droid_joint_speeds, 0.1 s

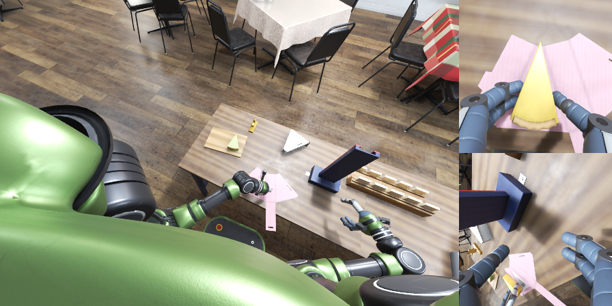R joints 60 -7 101 75 -96 92, 400 -406 875, 47 32 -82, -68 -47 -57, 71, tips 0 -45 145, 12 44 146, -12 44 146. L joints -36 -14 102 29 -51 101, 403 -25 785, 42 -3 -91, -7 -100 0, 39, tips 0 29 145, 12 -24 147, -12 -30 146. Torso joints 668. Base. Camera 91 23 1655, 43 18 -88, 38 -93 0

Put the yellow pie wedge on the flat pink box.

[0.00, 0.00, 0.00, 0.00, 0.00, 0.00, 0.43, 0.000, 0.000, 0.000, 0.000, 0.000, 0.000, 0.000, 0.000, 0.000, -0.02, 0.02, -0.13, 0.03, 0.11, -0.05, 0.81, 0.000, 0.000, 0.000, 0.000, 0.000, 0.000, 0.000, 0.000, 0.000, 0.000, 0.000, 0.000, 0.00]
